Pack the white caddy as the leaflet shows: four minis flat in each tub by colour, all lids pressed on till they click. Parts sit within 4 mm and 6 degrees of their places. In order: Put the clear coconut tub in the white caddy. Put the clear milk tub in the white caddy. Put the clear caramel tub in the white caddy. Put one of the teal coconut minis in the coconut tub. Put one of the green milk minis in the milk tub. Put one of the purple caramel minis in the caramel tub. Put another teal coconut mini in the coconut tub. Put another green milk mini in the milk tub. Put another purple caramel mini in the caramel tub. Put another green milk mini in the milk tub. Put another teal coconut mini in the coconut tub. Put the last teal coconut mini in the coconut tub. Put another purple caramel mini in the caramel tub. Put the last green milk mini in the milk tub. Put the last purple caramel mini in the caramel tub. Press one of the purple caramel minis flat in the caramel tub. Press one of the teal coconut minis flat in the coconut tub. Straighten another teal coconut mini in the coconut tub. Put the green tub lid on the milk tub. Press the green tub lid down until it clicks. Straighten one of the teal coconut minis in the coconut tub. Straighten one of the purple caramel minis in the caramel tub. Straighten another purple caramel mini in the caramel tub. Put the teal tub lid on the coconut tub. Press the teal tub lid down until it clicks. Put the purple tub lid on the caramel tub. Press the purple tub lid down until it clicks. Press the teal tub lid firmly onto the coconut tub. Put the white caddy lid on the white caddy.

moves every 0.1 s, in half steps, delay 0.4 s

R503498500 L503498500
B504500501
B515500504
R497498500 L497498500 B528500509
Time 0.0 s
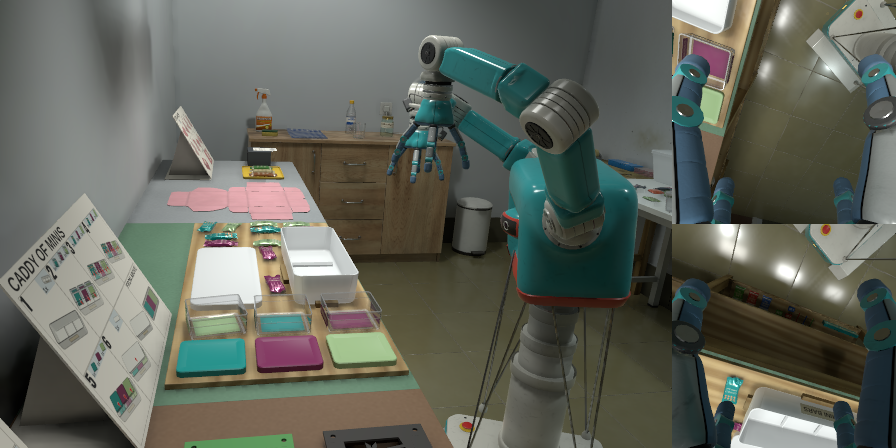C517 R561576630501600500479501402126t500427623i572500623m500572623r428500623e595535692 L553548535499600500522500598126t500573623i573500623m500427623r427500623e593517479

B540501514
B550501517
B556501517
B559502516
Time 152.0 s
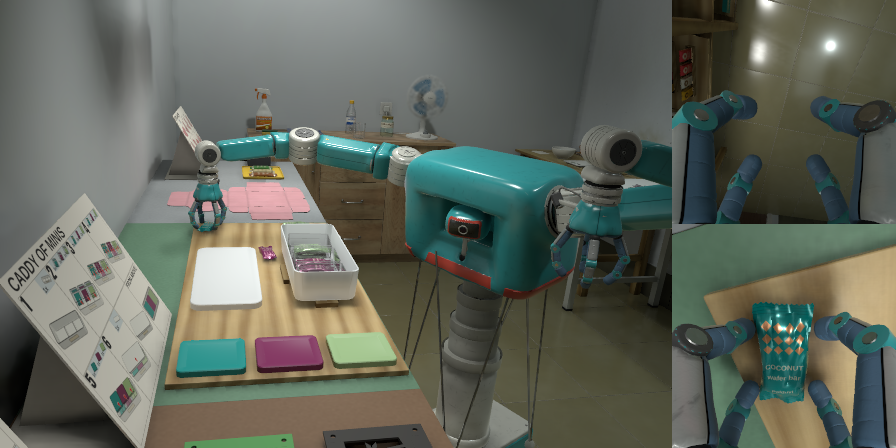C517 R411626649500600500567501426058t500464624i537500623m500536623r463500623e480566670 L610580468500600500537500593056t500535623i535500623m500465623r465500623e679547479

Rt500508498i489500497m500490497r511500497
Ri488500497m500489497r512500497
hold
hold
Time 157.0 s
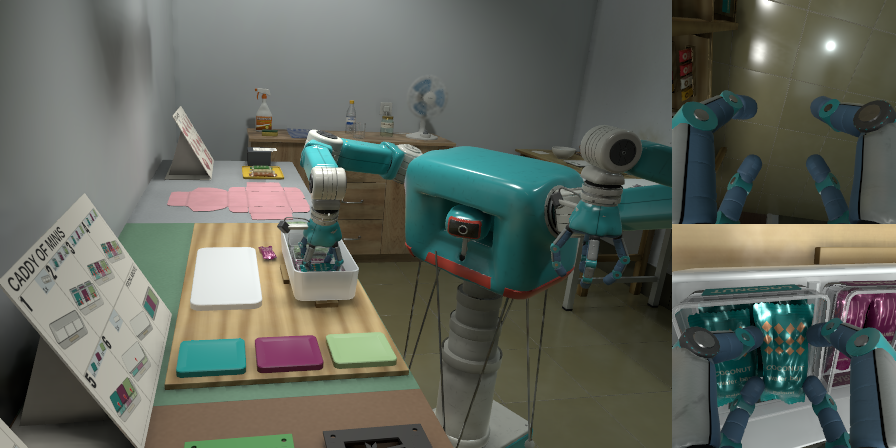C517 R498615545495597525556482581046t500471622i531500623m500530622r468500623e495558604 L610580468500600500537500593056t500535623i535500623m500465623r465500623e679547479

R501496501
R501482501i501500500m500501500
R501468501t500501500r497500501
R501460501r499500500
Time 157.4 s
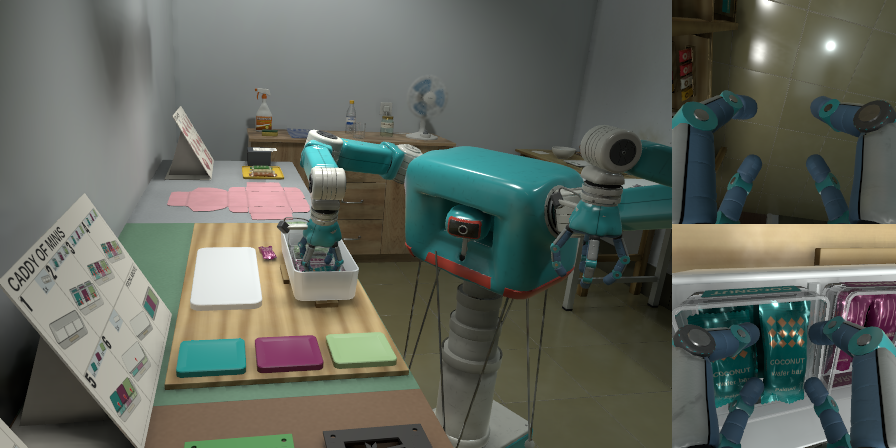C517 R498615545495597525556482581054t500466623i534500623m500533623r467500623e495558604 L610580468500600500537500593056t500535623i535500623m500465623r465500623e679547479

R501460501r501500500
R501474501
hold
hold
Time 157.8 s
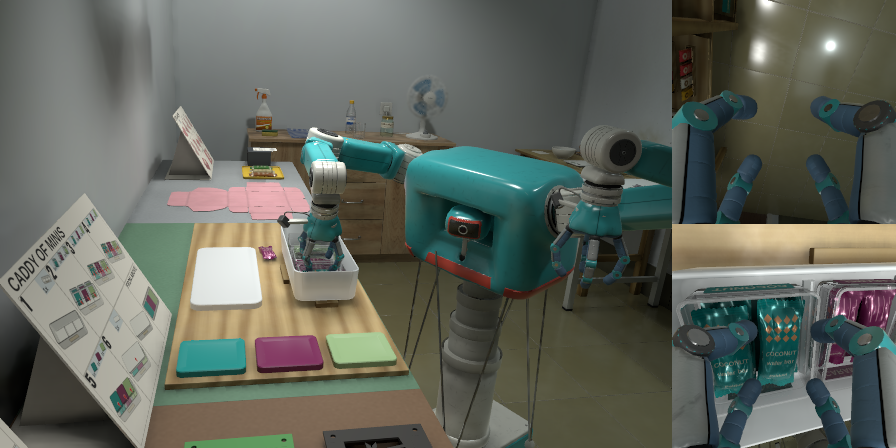C517 R498610545495597525556482581056t500465623i535500624m500535623r464500624e495556604 L610580468500600500537500593056t500535623i535500623m500465623r465500623e679547479

R510498496487500501500t500496500i503500500m500503500r497500500
R520498492475498503500i504500500m500504500r496500500
R523498492470498504500
R521500493472500503500m500502500
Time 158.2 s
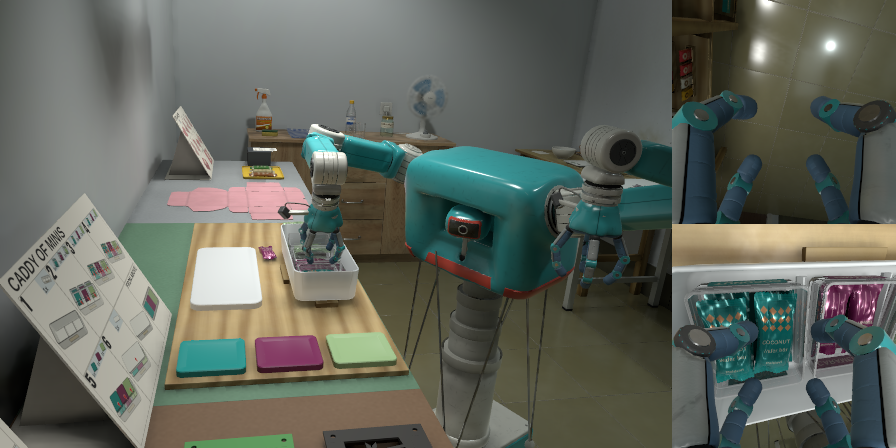C517 R498606545495597525556482581056t500466623i535500624m500535623r465500624e496554604 L610580468500600500537500593056t500535623i535500623m500465623r465500623e679547479

R514508494482500501500
R504518499
R501524501
R501526501e499508499
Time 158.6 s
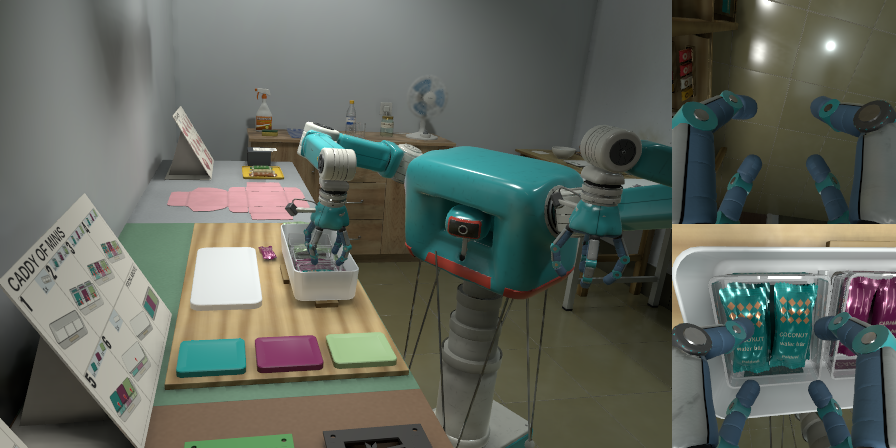C517 R502607543492599508556498583063t500462623i538500624m500538623r462500624e493553609 L610580468500600500537500593056t500535623i535500623m500465623r465500623e679547479

R501524501
R501520501
R500514500
R497504500
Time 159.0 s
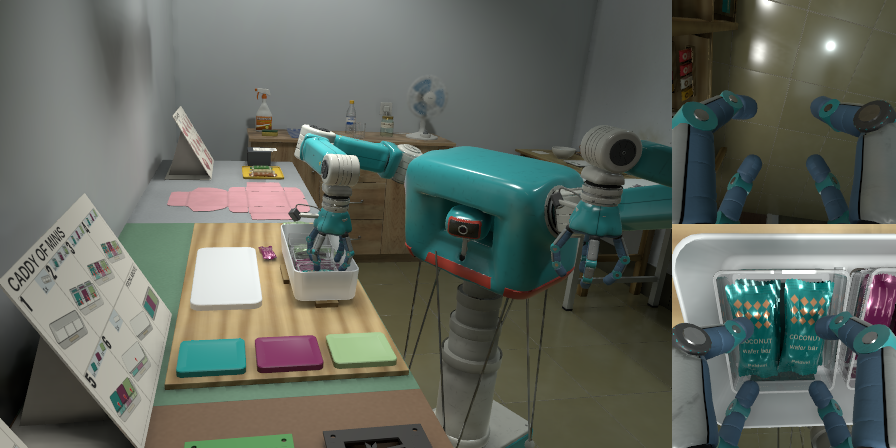C517 R503611542492600502556502583063t500462623i539500624m500538623r462500624e490555612 L610580468500600500537500593056t500535623i535500623m500465623r465500623e679547479

R497496500
R496496501
hold
R497498500
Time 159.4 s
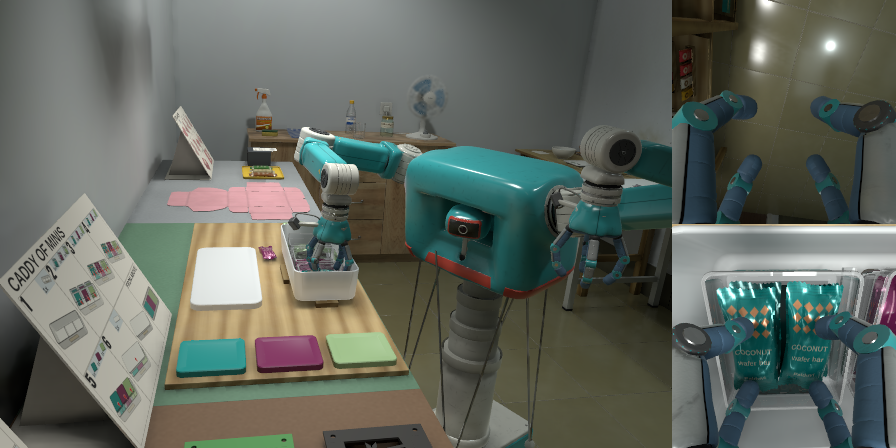C517 R503616542492600502556502583063t500462623i539500624m500538623r462500624e490557611 L610580468500600500537500593056t500535623i535500623m500465623r465500623e679547479

hold
R500496500
R501486501
R503474503
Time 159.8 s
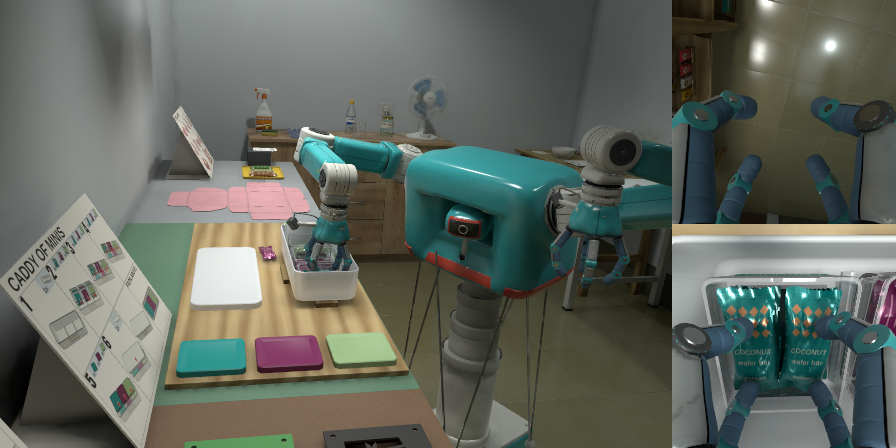C517 R502615542492600502556502583063t500462623i539500624m500538623r461500624e490557612 L610580468500600500537500593056t500535623i535500623m500465623r465500623e679547479

R499468501499500496500
R494466500496500490500
R492466500497500489500
R492468500497500489500
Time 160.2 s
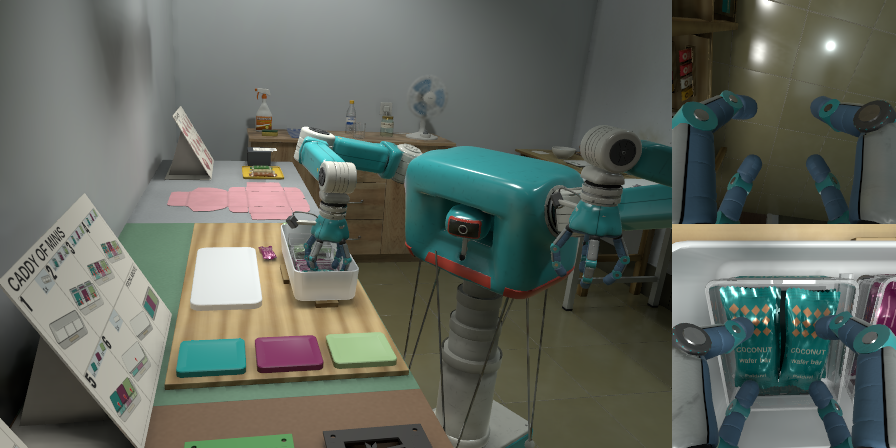C517 R502614542492600502556502583063t500462623i539500624m500538623r461500624e490557612 L610580468500600500537500593056t500535623i535500623m500465623r465500623e679547479

R496478499
R499492501
hold
hold
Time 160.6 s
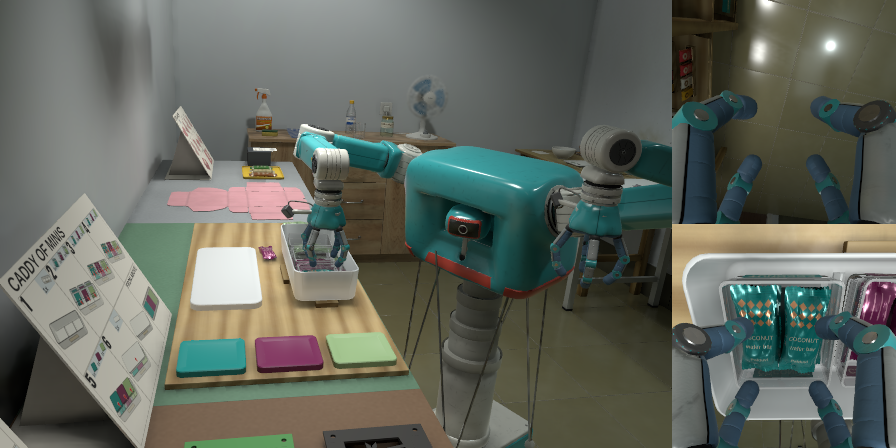C517 R500607542499600501556500583063t500462623i539500624m500538623r461500624e490555613 L610580468500600500537500593056t500535623i535500623m500465623r465500623e679547479

R486486523500522500500t500509500i491500500m500492500r509500500
R469476548500544500500t500512500i487500500m500488500r513500500e480482548
R448478575500558500500t500512500i487500500m500488500r513500500e472478576
R436486592500568500500t500503499i495500499m500495499r505500499e469484593
R434492595500574500500t500507498i490500497m500490497r510500497e473490598
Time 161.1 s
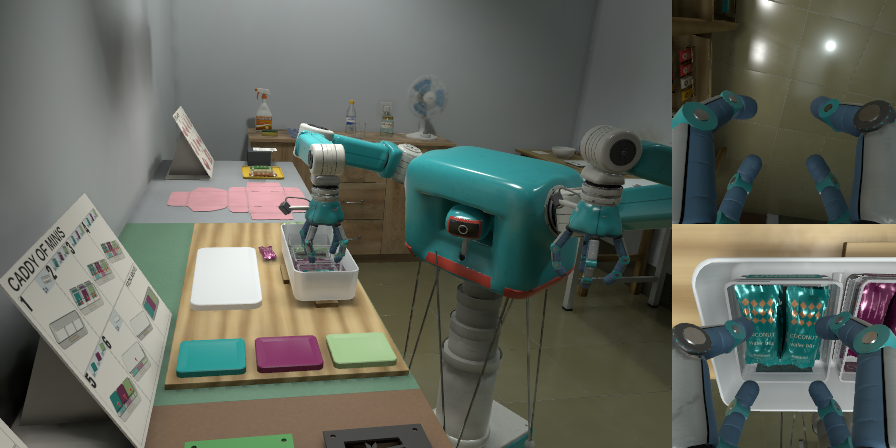C517 R500605542501600500558500582063t500462623i539500624m500538623r461500624e489555614 L610580467500600500537500593056t500535623i535500623m500465623r465500623e679547479

R439496589501574499500t500502499i497500499m500498499r503500499e482494589
R441498588501572499500t500505499i493500498m500494499r507500498e489494585
R439500589501572501500t500506498i491500497m500492498r509500497
R435500593501572501500t500499501i500500501m500500501r500500501
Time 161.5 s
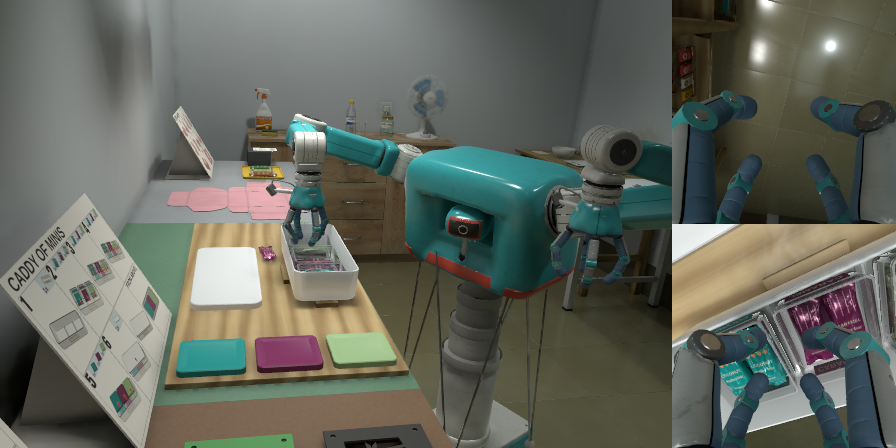C517 R487602559500600499589500546040t500473623i527500623m500527623r473500623e484551630 L610580468500600500537500593056t500535623i535500623m500465623r465500623e679547479

R434502595500570500500i505500502m500503502r495500502
R446506579500562500500
R462510555501550499500i504500501e506498542
R482506527500530500500
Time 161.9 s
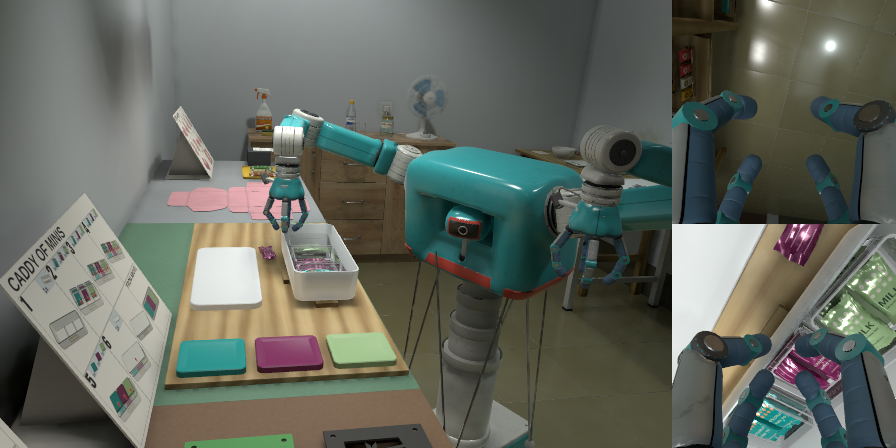C517 R474602578500600499600500493027t500479621i518500621m500520621r482500621e481550649 L610580468500600500537500593056t500535623i535500623m500465623r465500623e679547479

R494500508
hold
hold
R506504477501504496500t500504500i496500500m500495500r504500500
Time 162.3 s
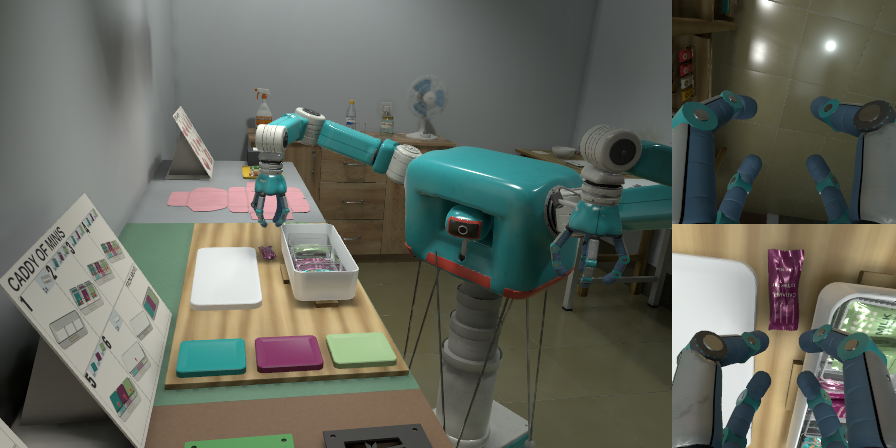C517 R463604594500600500588500452035t500476623i524500623m500524623r476500623e482550664 L610580468500600500537500593056t500535623i535500623m500465623r465500623e679547479

R507512456503510492500t500505500i490500500r510500500
R506522449504512490500i495500500m500494500r505500500
R504534456503510492500t500505500i495500500m500494500r505500500
R504548476501506496500t500505500i496500500m500495500r504500500
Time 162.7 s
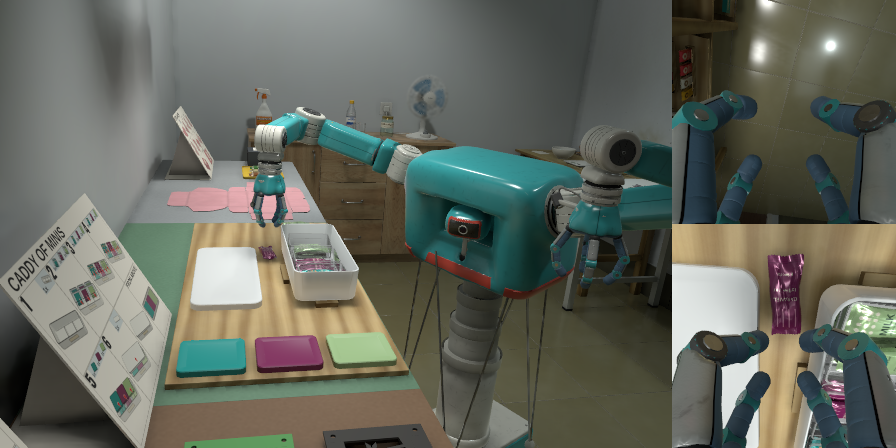C517 R463604593500600499586500450035t500476623i524500623m500524623r475500623e482550665 L610580468500600500537500593056t500535623i535500623m500465623r465500623e679547479

R501558493t500503500i498500500m500498500r502500500
R501560501t500503498i493500497m500493497r507500497
R501556501t500501500i499500500m500498500r502500500
R501542501t500503499i495500498m500495498r505500498e497514497
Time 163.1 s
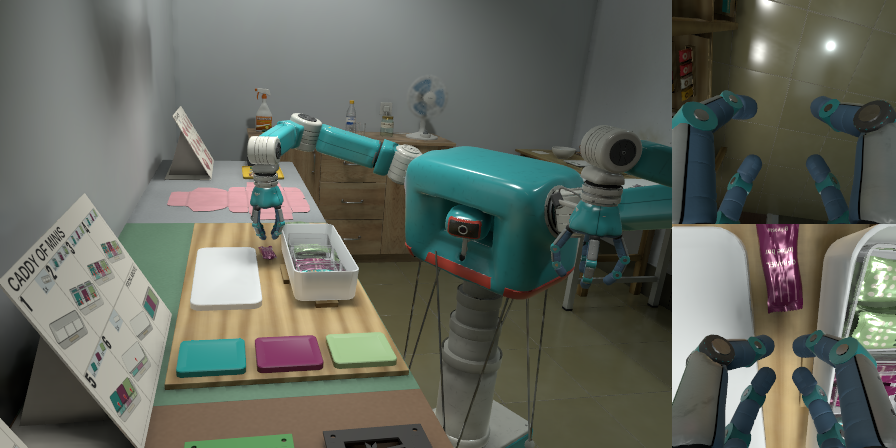C517 R464611583507600502582495443023t500482623i518500623m500518624r482500623e480553654 L610580468500600500537500593056t500535623i535500623m500465623r465500623e679547479

R500528506t500505498i492500496m500492496r508500496
R500512511t500507497i490500495m500490495r510500495
R497504520t500498502i503500502m500503502r497500502
R494496531t500496503
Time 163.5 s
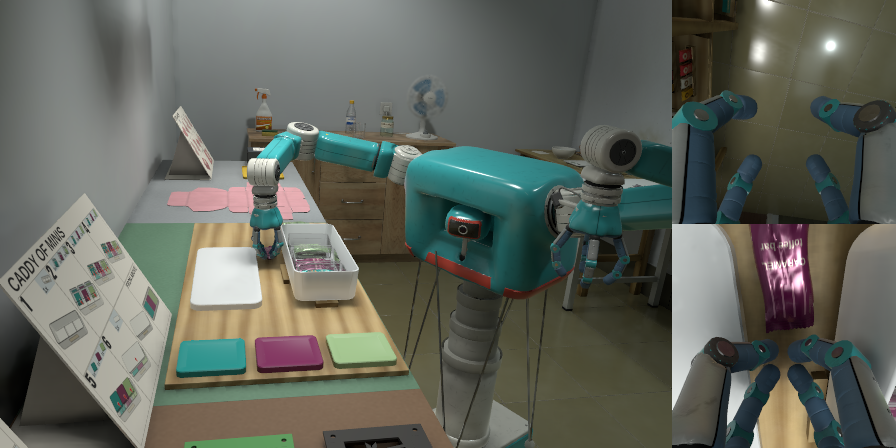C517 R464624583507600502582495443015t500485622i514500622m500513623r486500622e479560652 L610580468500600500537500593056t500535623i535500623m500465623r465500623e679547479

R493496541
R493496547
R492496551m500502500
R490498555r499500500
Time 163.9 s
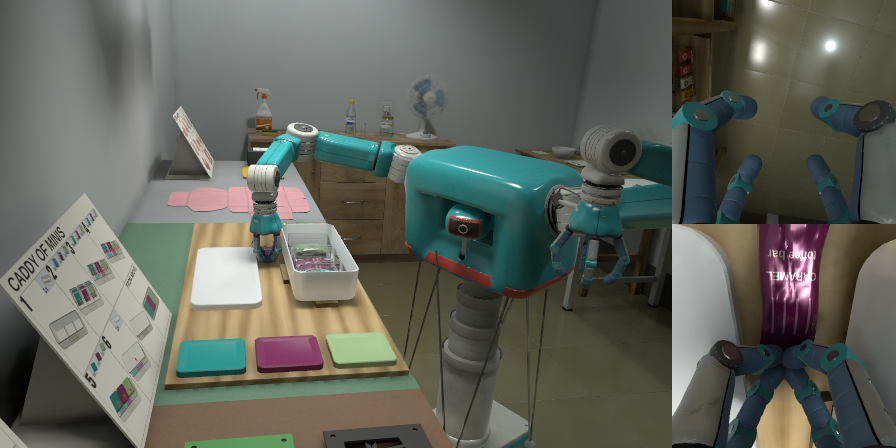C517 R464627586507600502582495443008t500488622i509500621m500510621r491500621e479561654 L610580468500600500537500593056t500535623i535500623m500465623r465500623e679547479

R490498555i501500500
R492496551
R493498544
R496498527
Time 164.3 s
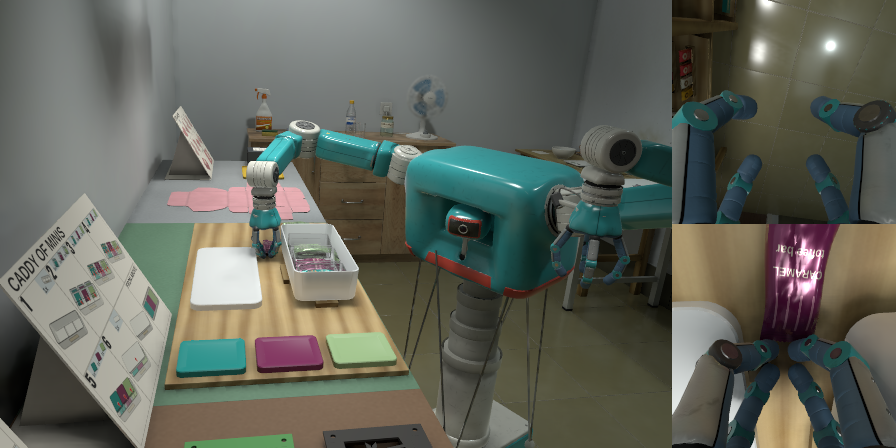C517 R462627597507600502582495443015t500485624i514500623m500514623r486500623e480560663 L610580468500600500537500593056t500535623i535500623m500465623r465500623e679547479

hold
hold
R501496501
R501494501t500496499i504500500m500504500r496500500
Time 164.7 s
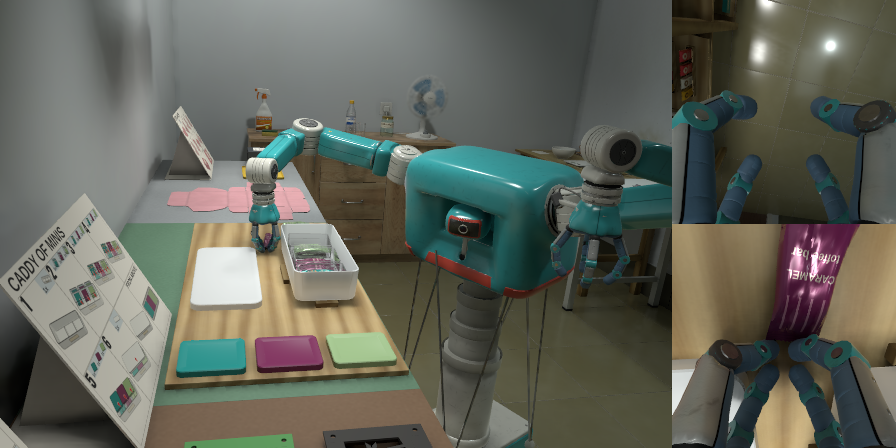C517 R460627607507600502582495443015t500486623i514500623m500515623r485500623e482559672 L610580468500600500537500593056t500535623i535500623m500465623r465500623e679547479

R501482499t500487499i513500500m500512500r488500500
R503470494t500480500i521500500m500520500r480500500
R501464496t500475500i526500500m500526500r474500500e504480499
R503462500t500478500i524500500m500527500r476500500
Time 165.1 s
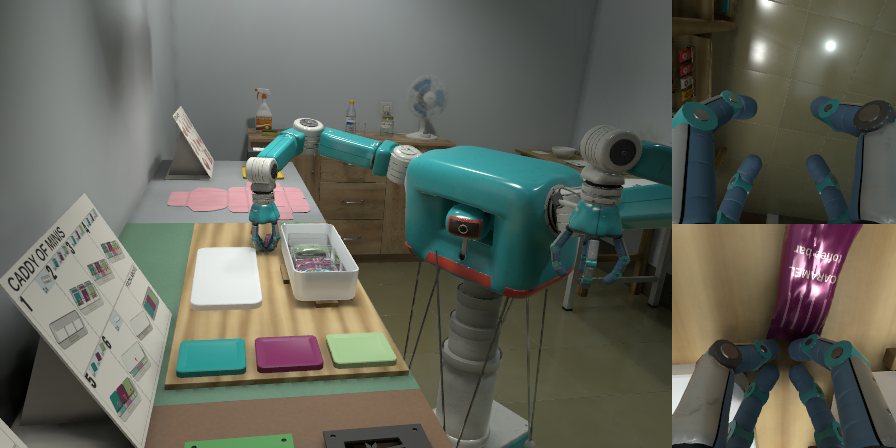C517 R460627607507600502582495443016t500485623i514500623m500515623r485500623e482559673 L610580468500600500537500593056t500535623i535500623m500465623r465500623e679547479

R501456504t500485500i517500500m500524499r483500500
R503450508m500519498
R504446513
R504448518500500500500m500505499
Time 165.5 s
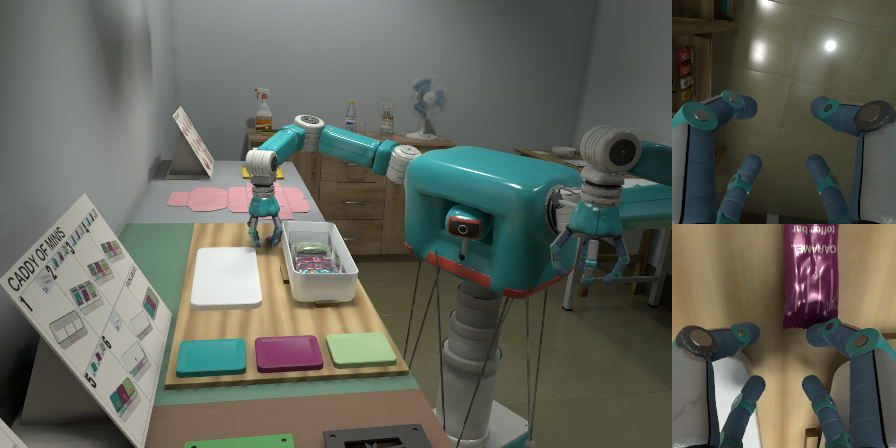C517 R460621607507600502582495443057t500463623i535500623m500534623r465500623e483557673 L610580468500600500537500593056t500535623i535500623m500465623r465500623e679547479

R503456531500506503500m500498500
R503464545500514506500m500494501
R506482557500522508500m500493501
R507504561499526510500
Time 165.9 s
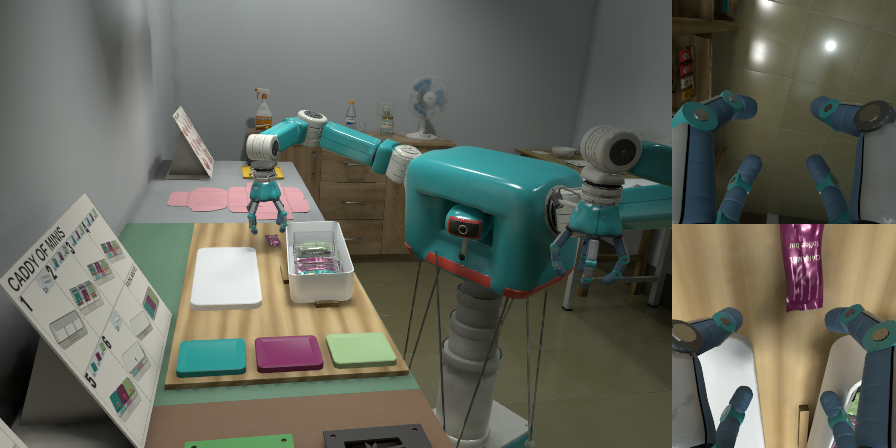C517 R460611609507600502582495443089t500452623i547500623m500555622r453500623e484553675 L610580468500600500537500593056t500535623i535500623m500465623r465500623e679547479

R504524552500518506500
R503536537500508503500
R501544521
R501544513
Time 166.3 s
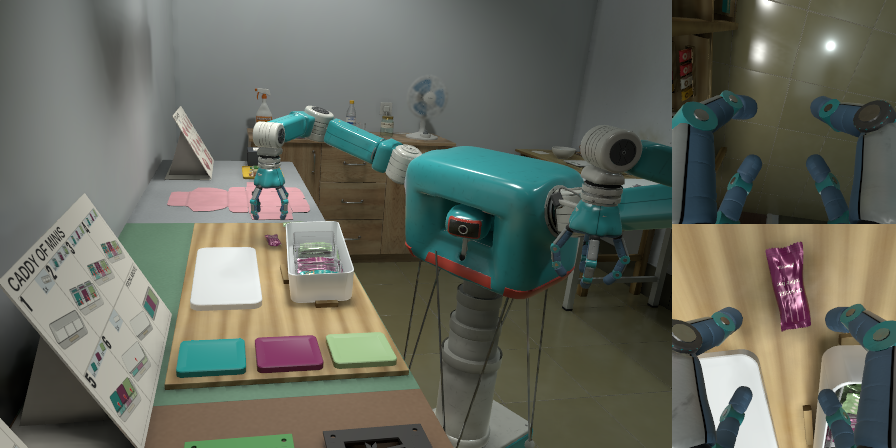C517 R461605619502600501574499433084t500452623i548500623m500550623r453500623e488550684 L610580468500600500537500593056t500535623i535500623m500465623r465500623e679547479

R501536507
R501526504
R501514501
hold
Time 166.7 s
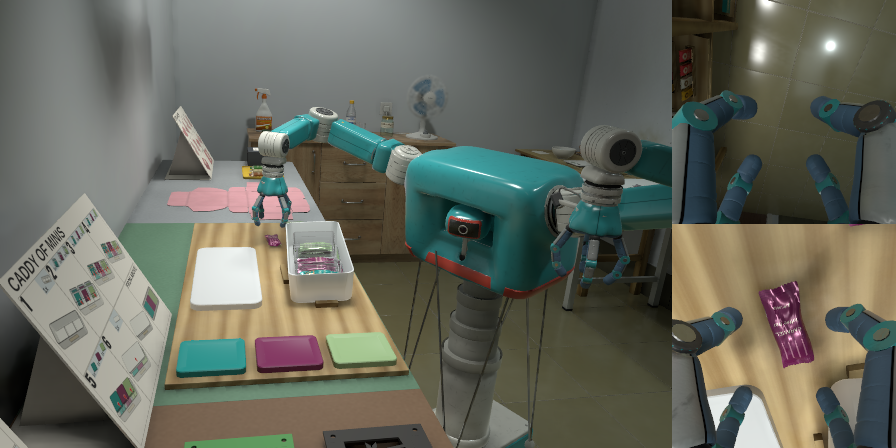C517 R462614626500600500570501428082t500452623i548500623m500548623r453500623e492552691 L610580468500600500537500593056t500535623i535500623m500465623r465500623e679547479

hold
R501498501
R501500501500496500500
R506506497499470499500
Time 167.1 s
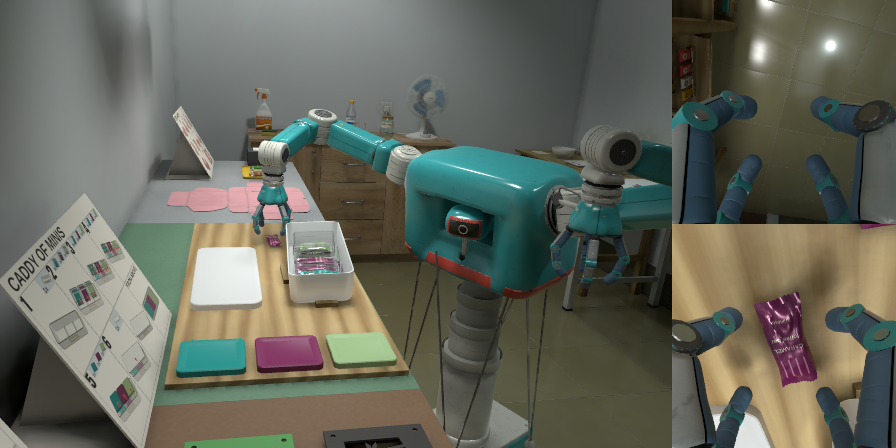C517 R462619627500600501570501429082t500452623i548500623m500548623r453500623e492553692 L610580468500600500537500593056t500535623i535500623m500465623r465500623e679547479

R508516494499446499500
R507526496500460500500
R501530499500486500500e496502493
R501528501
R501518501
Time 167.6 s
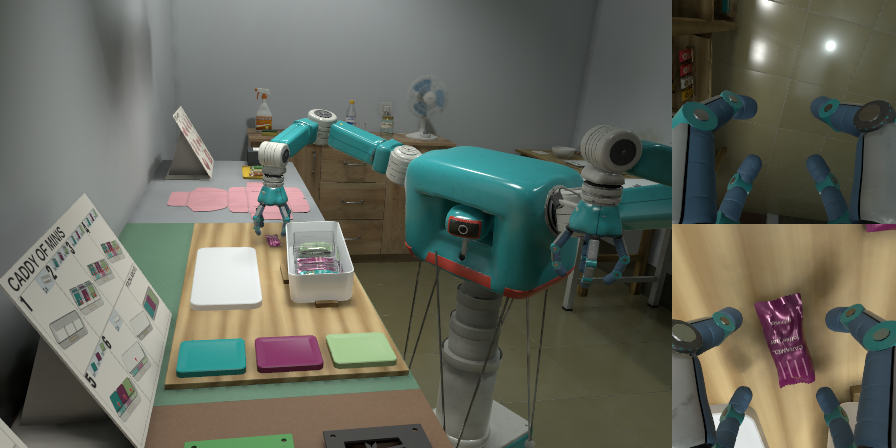C517 R462620626500600500576500435082t500452623i548500623m500548623r453500623e492554692 L610580468500600500537500593056t500535623i535500623m500465623r465500623e679547479

R501508501
hold
hold
R501494501t500503500i495500500m500495500r504500500
